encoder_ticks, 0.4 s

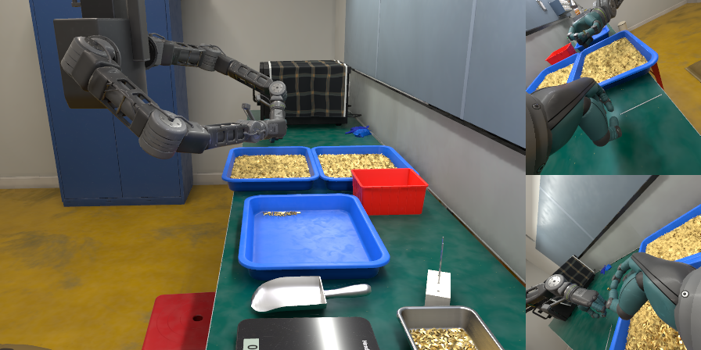R joints 53 27 -80 92 55 -2 84, 517 145 148, -20 96 -20, 98 21 1, 0, tips 18 38 106, 21 52 108, 7 45 63, -10 43 56. L joints 77 64 -101 85 129 -58 -71, 491 324 37, -17 -5 -98, -24 97 -1, 5, tips 18 -33 106, 18 -62 108, 6 -44 74, -10 -40 66. Torso joints 286. Base. Camera 676 -1495 488, -11 95 -31, 99 11 -2
2646,2356,1133,3100,2678,2025,3003,0,18,38,106,21,52,108,7,45,63,-10,43,56,2921,2782,903,3012,3511,1388,1235,5,18,-33,106,18,-62,108,6,-44,74,-10,-40,66,286,0,0,2048

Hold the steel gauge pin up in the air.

2695,2365,1035,3050,2726,2224,3085,0,19,44,103,21,46,104,7,45,62,-10,43,56,2921,2749,880,2991,3524,1413,1227,5,18,-33,106,18,-62,107,6,-44,74,-10,-40,66,287,0,0,2048
